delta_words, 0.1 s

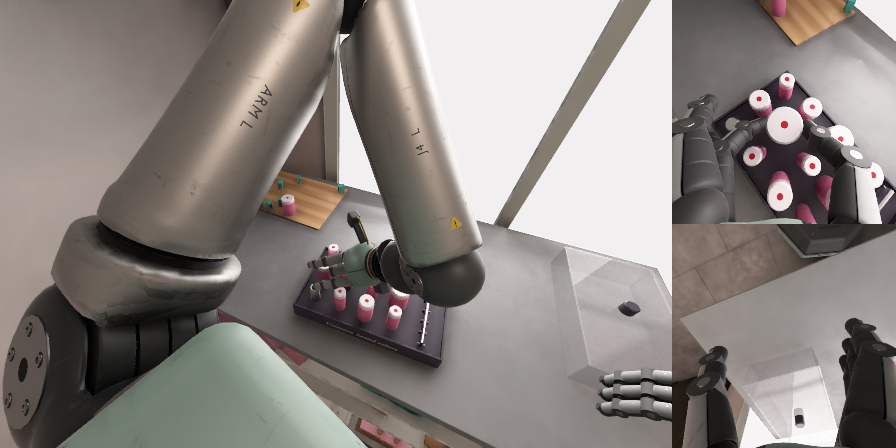R 451 440 59, 0 100 0, -76 0 65, 126, tips 0 -75 145, 23 74 147, 0 74 147, -23 74 147. L 28 453 356, -30 74 60, 90 1 43, 33, tips 0 26 144, 23 -78 145, 0 -24 146, -23 -84 143. Base. Head 40 44. Camera 589, 0 69 72, 100 0 0

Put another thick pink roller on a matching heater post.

R down 1 away 1 tipaway 0 L right 1 down 24 near 1 tipaway 0 close 15t500479493i500499500m500532487r500495496 B500500500
